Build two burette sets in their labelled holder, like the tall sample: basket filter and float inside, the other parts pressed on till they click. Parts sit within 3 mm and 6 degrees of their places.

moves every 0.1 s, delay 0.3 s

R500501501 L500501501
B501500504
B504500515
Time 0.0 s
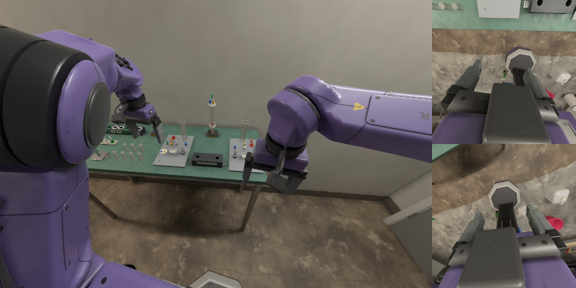C542 R528580298500600500596500473094e596523249 L435585351500600500596500473094e461510274

B507500531
B511500546
R498501504 L498502503 B514501558
B516501567
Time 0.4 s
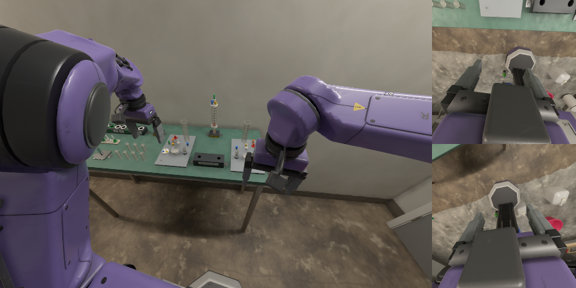C542 R528580298500600501596500473094e596523250 L435585351500600500596500473094e460510275

L498501501 B518501573
B518501575
B518501574
B517501571
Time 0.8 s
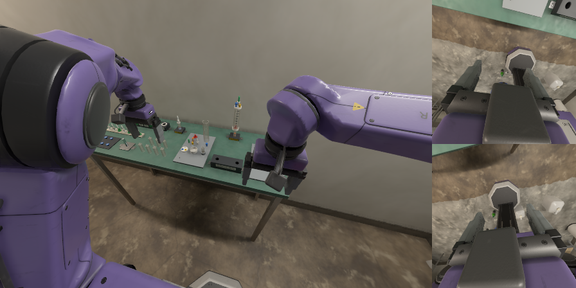C542 R528580298500600500596500473094e596523249 L435585351500600500596500473094e461510274

B515501562
B513501552
L501501501 B510501538
B506500523
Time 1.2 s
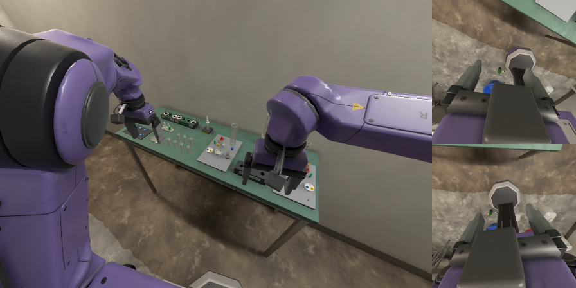C542 R528580298500600500596500473094e596523249 L435585351500600500596500473094e461510274

R502500499 L503500501 B503500506
B510500491
B523500477
R503502504 B539499464
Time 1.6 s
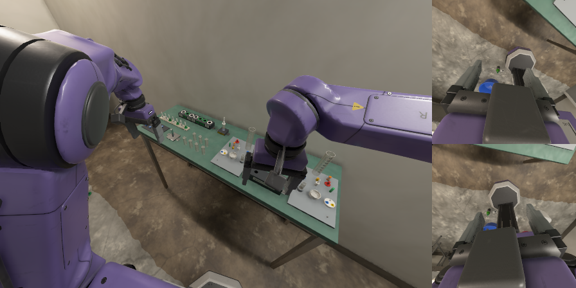C542 R528580298500600500596500473094e596523249 L435585351500600500596499473094e461510274

L504504509 B551498453
B559497446
L504502505 B561497444
R503500499 B559497447
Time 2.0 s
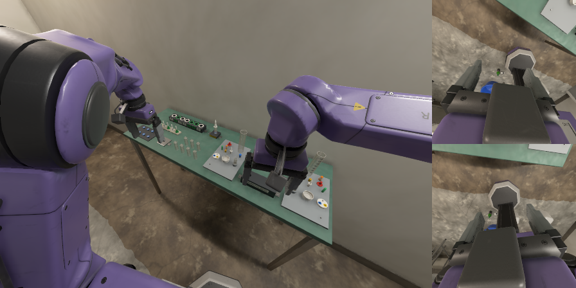C542 R528580298500600501596500473094e597523250 L435585351501600501596500473094e461510275

B554498453
B544498461
R499500500 B531499472
B516500486
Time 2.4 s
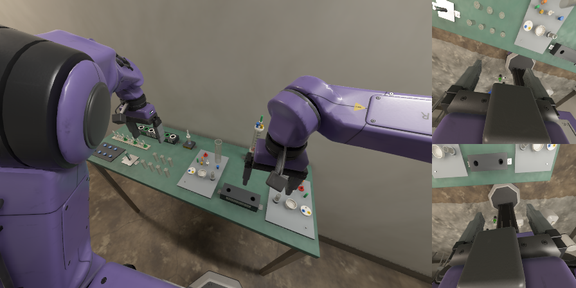C542 R528580298500600500596500473094e596523248 L435585351500600500596500473094e460510274

R497499496 L497498494
R496498493
hold
hold
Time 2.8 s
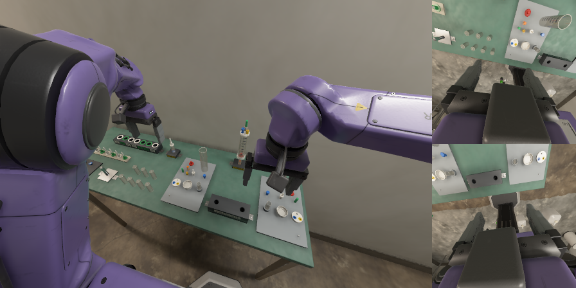C543 R528581297500600500596500473094e595523246 L435585350500600499596500473094e460510272

hold
hold
L500501500
hold
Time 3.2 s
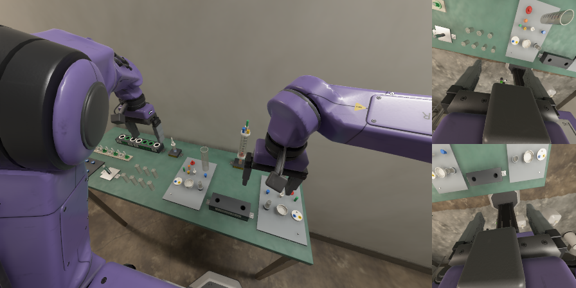C543 R528580297500600500596500473094e596523248 L435585350500600500596500473094e460510273

hold
hold
hold
R507515506500500500460 L512514498500500500460
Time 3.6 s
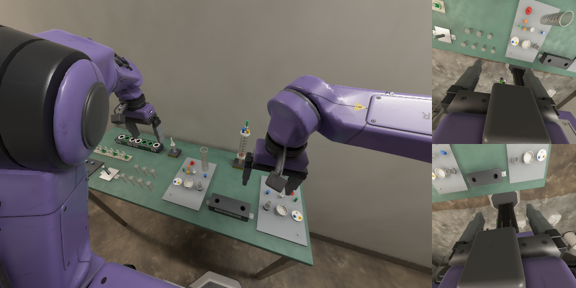C542 R528580298500600500596500473094e596523249 L435585351500600500596500473094e461510274

R513529510500501500460 L523527494500501500460e502499496
R519544514500501500460 L534540491500501500460e497497496
R522551516500501500476 L540545491500501500472e491496498
R524555518500501500500 L543548491500501500500e492498502
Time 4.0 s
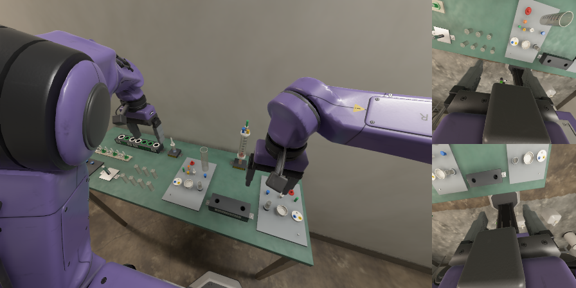C543 R530584299500600500596500473054e597525249 L438589350500600500596500473058e462510273

R523556518 L543549491e495501507
R523555518500501500500 L543550490500501500500e496503511
R523555518 L543550490500502500500e501507515
R523555518500501500500 L543550490e503509518
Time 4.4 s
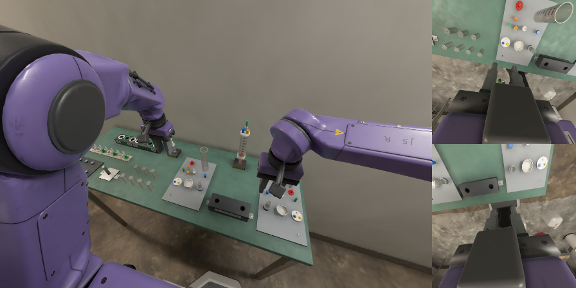C543 R537601304500600500596500472030e601531252 L451604347500600500596500472030e459510273

R523556518500501500500 L542550490e504511521
R523555518 L541551490500501499500e506514523
R521555517500501500500 L539550491e511518524
R517549514501501500500 L532547492500501499500e509518524
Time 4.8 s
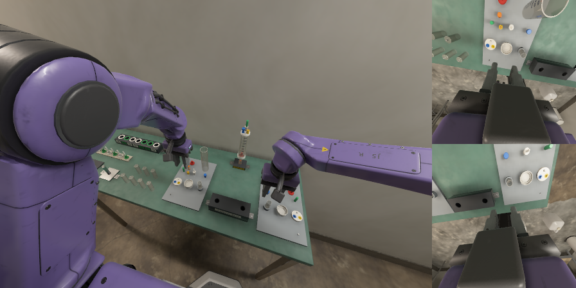C543 R545619311500600499596500471030e604539257 L465620343499600500595501470030e460512279

R512542509 L524540494e507517522
R507527505501501500500 L514527496e503512515
R503514502 L506514498e501506508
hold
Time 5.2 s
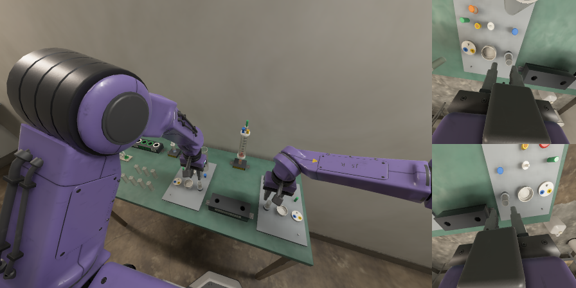C543 R551636315500600499595500470030e605547261 L476636340500600499595500469030e463518287

hold
hold
hold
L500507500501501500500
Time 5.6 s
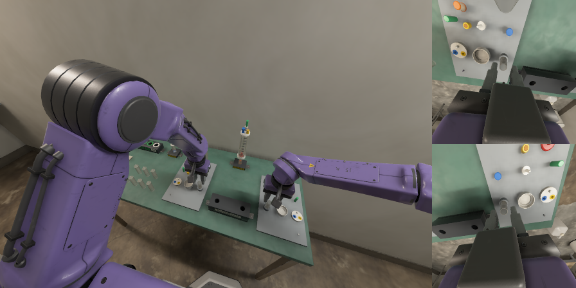C543 R552640316500600500595500469030e605549262 L478640340500600499595500469030e464520289

L499514500
L499519499
L499519500
L500514500
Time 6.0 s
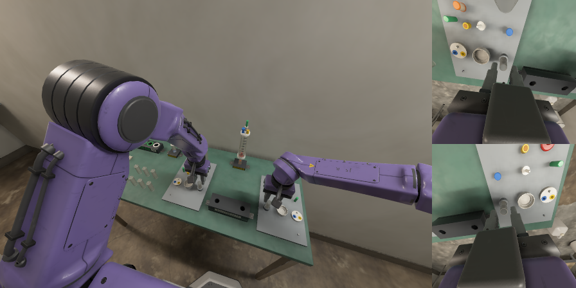C543 R552640316500600500595500469030e605549262 L478641340500600500595500469030e464521290

hold
hold
hold
L499500500500500500484
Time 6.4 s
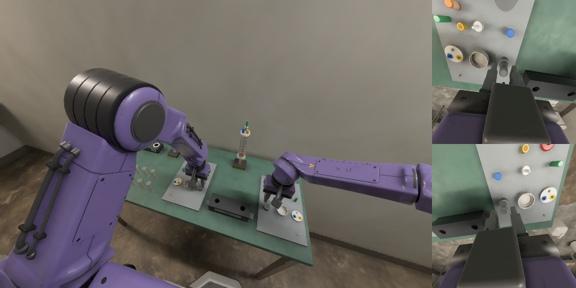C543 R552640316500600500595500469030e605548262 L478646340500600500595500468030e465523292

hold
hold
L500501500
L500501500500500500496
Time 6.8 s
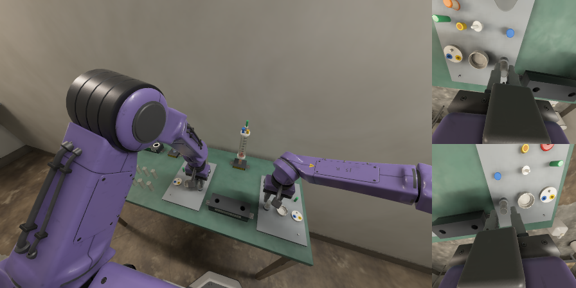C543 R552640316500600500595500469030e605549262 L478646340500600500595500468017e465523292

hold
L500499500
L500492499
L500483499
L500473499
L502467498
L510468490
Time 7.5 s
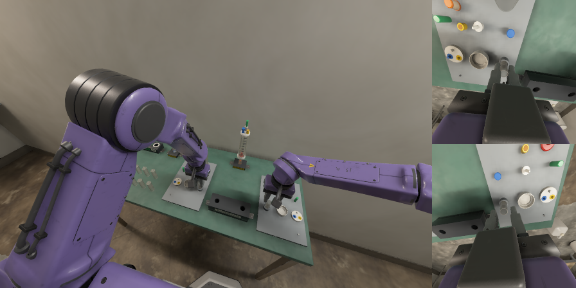C543 R552640316500600500595500469030e605548262 L478645340500600500595500468017e464522291

L521474480e497484476
L531483470e495486480
L537490465e494489484
L538496463e498493487
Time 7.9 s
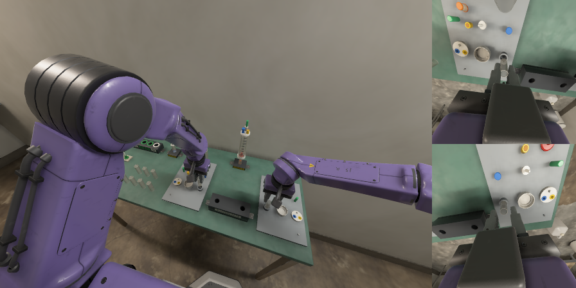C543 R552640316500600500595500469030e605549262 L479636339500600501595500468017e463517286

L536500465e501496491
L529506472e501500499
L521510481e501503506
L511510489
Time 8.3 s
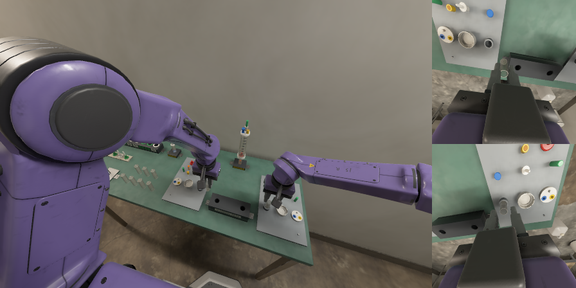C543 R552640316500600500595500469030e605548262 L491631327500600501595501469017e462513278

hold
L501503499
hold
hold
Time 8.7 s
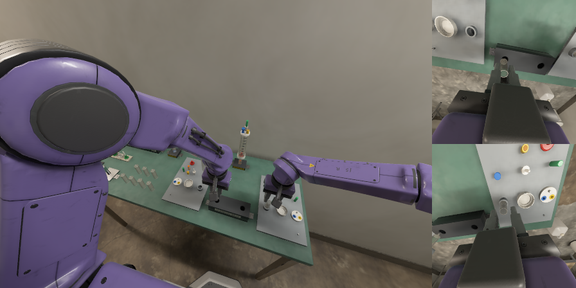C542 R552640316500600500595500469030e605548262 L497633321500600500595500469017e463514280

hold
R499505499 L500502500
R499510499 L500504499
R499513498 L500508499
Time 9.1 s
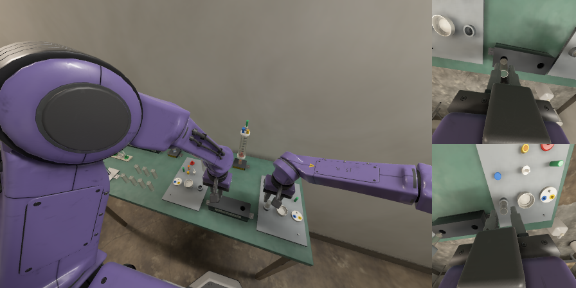C543 R552640316500600500595500469030e605548262 L498634320500600500595500468017e463514280

R500514499 L500513499
R500514500 L500524500
R500513500 L500533500
R500509500 L500531500
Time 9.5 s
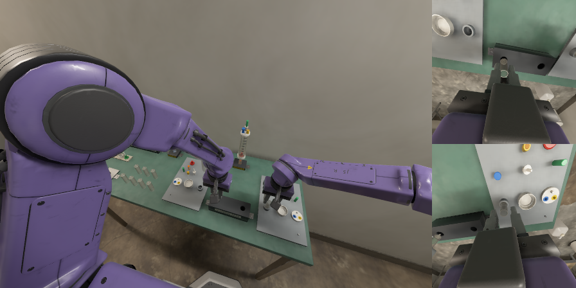C543 R552643316500600500595500469030e605550263 L498636320500600500595500468017e464515281

L500523500
L500512500
hold
hold
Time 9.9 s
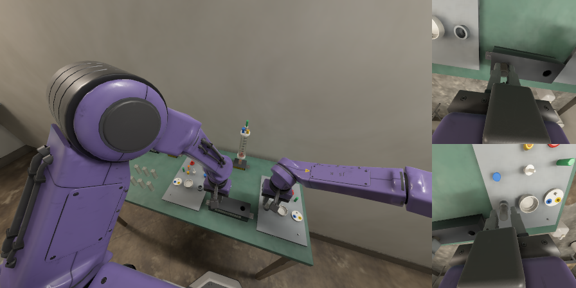C543 R552646315500600500595500469030e605551264 L498645320500600500595500468017e468520285

L500502500
hold
hold
hold
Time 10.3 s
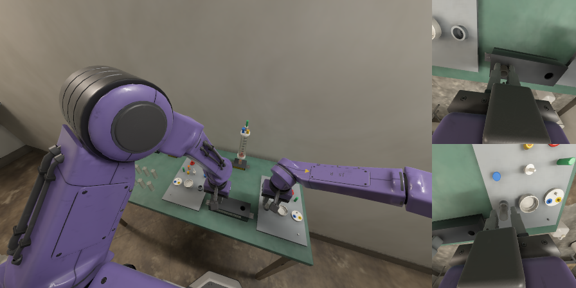C542 R552646316500600500595500469030e605552264 L498646320500600500595500469017e469520286

R500501500500500499484 L500502500500500500510
L500502500500500500508
hold
hold
hold
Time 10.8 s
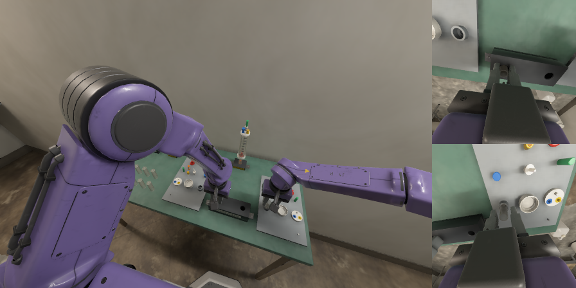C542 R552646316500600500595500469018e605551264 L498646320500600500595500469027e469520286

R500501500500500500496
R500499500 L500496500
R500492500 L498480500
R500482500 L493463502
R500472500 L478456506500501500500
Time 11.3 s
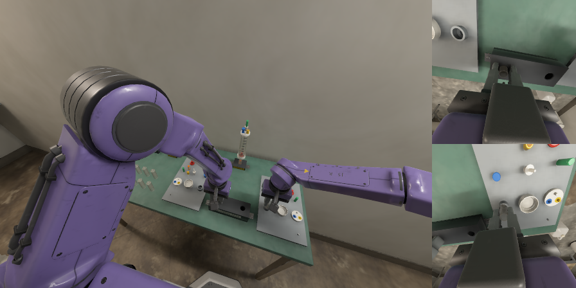C543 R552646315500600500595500469018e605551264 L498646320500600500595500469025e469520286

R498466499 L460461509500502500500
R491469498 L445477514
R482476498 L437493518499502500497
R473485497 L435506525499502500500
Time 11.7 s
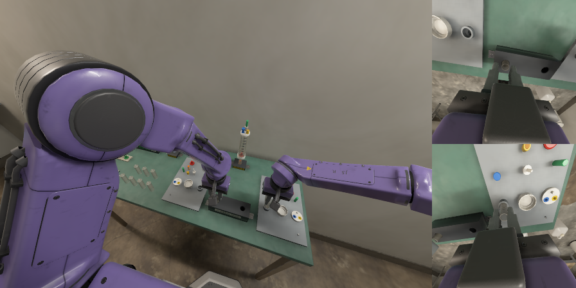C543 R552640316500600500595500469018e605548262 L494635321500600501595500468025e459513281

R467491496 L438512532500502501500
R464495494 L447515542500502501500
R463497493 L458515552500502501500
R463499493 L473516562500502501500
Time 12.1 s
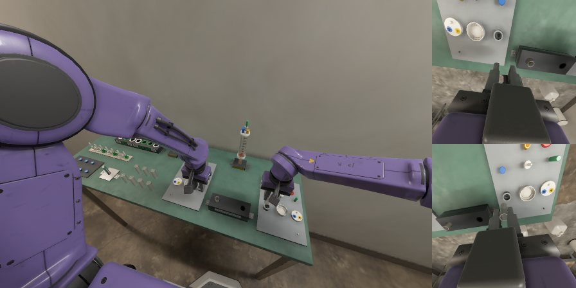C542 R546632315501600500595499469018e602544263 L474632328501600500594499466022e446512284

R465500494 L485516568501502501500
R468502495 L494517571501502501500
R473504496 L500519569501502500500
R481508497500500501500 L502524557501502500500
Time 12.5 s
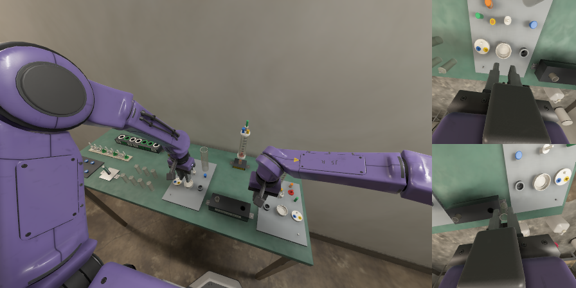C542 R534631313501600500595499469018e595543269 L462636345501600499593499463022e440520297

R488510498 L502527542
R494509499 L502522525
hold
hold
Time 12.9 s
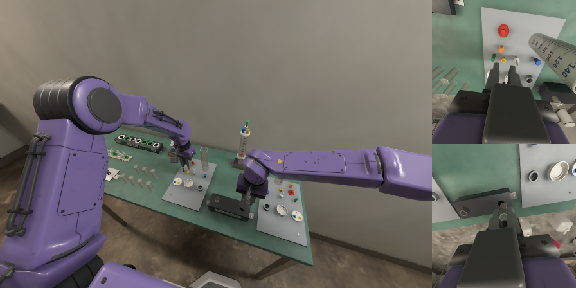C543 R525632312500600500595500469018e591544272 L461643366500600499592499461022e441533308

hold
hold
hold
hold
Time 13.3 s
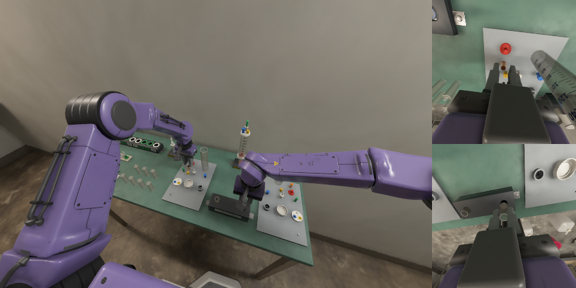C543 R524634311500600500595500469018e590545272 L461647371500600500592500461022e442537311

hold
hold
L500501500
R500501500
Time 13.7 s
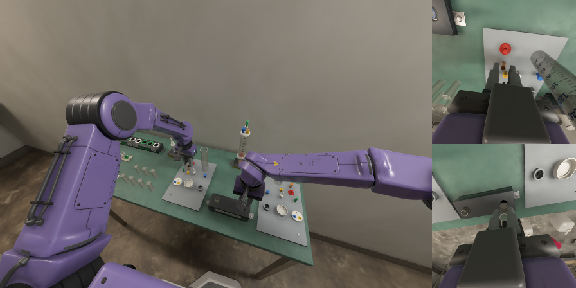C543 R524634312500600500595500469018e590545273 L462647371500600500592500461022e442537311

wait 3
R500502499 L500504500
R500504499 L500507500
R500508499 L499510500
R500513500 L499510500
R501524500 L499510499
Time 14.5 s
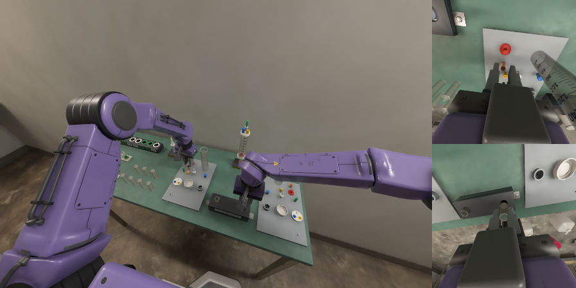C543 R524634312500600500595500469018e590545273 L462648371500600500592500461022e442537311

R501533500 L500509499
R500531500
R500523499
R500512499 L500502500
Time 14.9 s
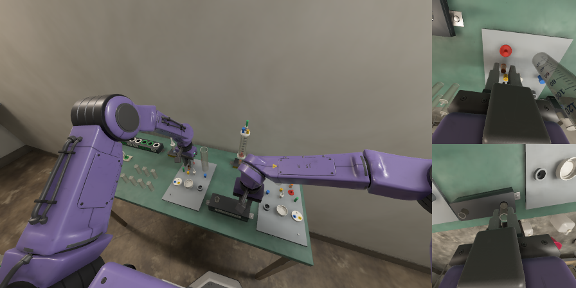C543 R524639311500600500595500469018e590548275 L461651371500600500592500461022e442539312

hold
L500501500
hold
hold
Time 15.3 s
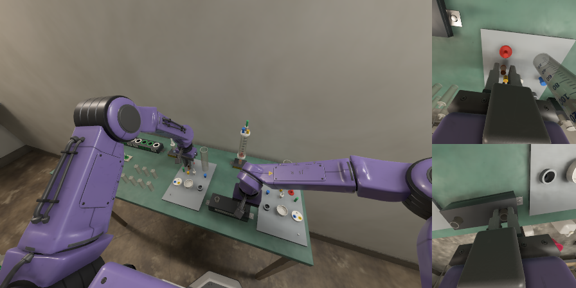C543 R524646311500600500595500469018e589551276 L461652371500600500592500461022e443539312

R501503500499500500510 L500501500500500500487
R501503500500500500508
R500501500500500500500
hold
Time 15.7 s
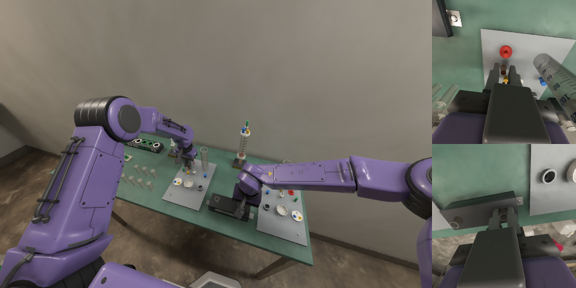C543 R524646311500600500595500469028e589551276 L461652371500600500592500461011e443540312

hold
hold
R501490500500502500500 L500496500
R504472500500505500500 L500489500
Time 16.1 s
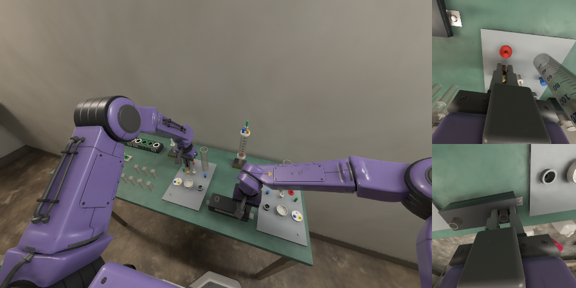C543 R524646311500600500595500469026e589551276 L461652371500600500592500461011e442539312

R514457498500509500500 L500479494
R529454495500512500500 L500470483
R546462492500515500500 L500468469
R559475490500516500500 L500473457
R566486491499516500497 L500482448
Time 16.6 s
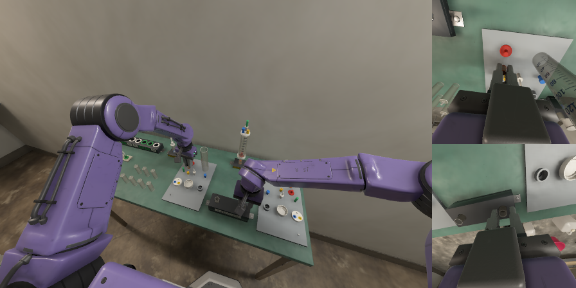C543 R527637311500600500593500463026e594546270 L461648370500600500592500461011e442535309

R569493494499516500500 L500489444e496468469
R569496501499516499500 L502492442e498471469
R568497510500516499500 L508494443
R564498522500516499500 L517494446
